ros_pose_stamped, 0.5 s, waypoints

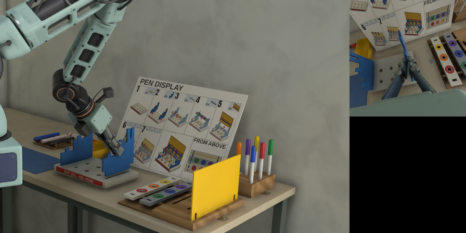R 482 295 89, 63 25 -73, 36 -93 0, 5. Base. Camera -196 -1159 567, 50 84 -23, 86 -50 5
pose: {position: {x: 0.4818, y: 0.2947, z: 0.0890}, orientation: {x: -0.915, y: -0.171, z: -0.359, w: 0.067}}
gripper: {position: 0.0046}
base: {forward: 0.0000, left: 0.0000, turn_left: 0.000}

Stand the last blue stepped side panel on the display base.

pose: {position: {x: 0.4820, y: 0.2954, z: 0.0831}, orientation: {x: -0.915, y: -0.172, z: -0.359, w: 0.068}}
gripper: {position: 0.0000}
base: {forward: 0.0000, left: 0.0001, turn_left: 0.000}
